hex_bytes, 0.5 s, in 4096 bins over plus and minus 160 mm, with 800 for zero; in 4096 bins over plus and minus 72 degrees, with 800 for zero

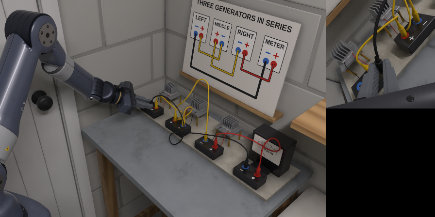R -55 667 1022, 82 48 32, 19 30 -94, 11. Camera 760, 0 56 83, 100 0 0

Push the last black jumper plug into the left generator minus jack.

7074D88FA8E188B590FFB
